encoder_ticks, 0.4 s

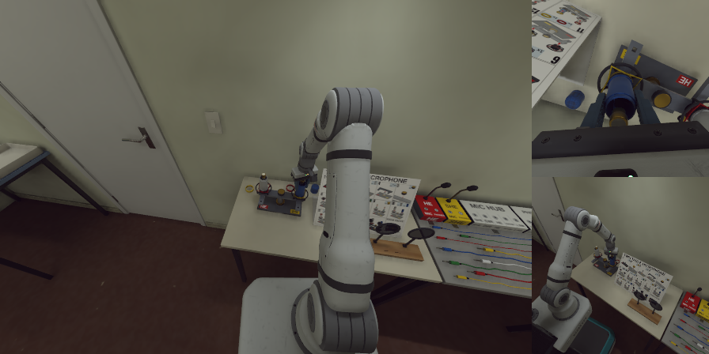R joints 2 39 105 0 35 160, 589 -21 174, 1 0 -100, -30 95 0, 42. Torso joints 597. Base. Camera 4 151 849, 69 0 -72, 1 -100 0
2074,2489,3247,2048,2451,3874,42,597,0,0,2048

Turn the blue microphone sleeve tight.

2074,2490,3246,2049,2452,3875,56,597,0,0,2048
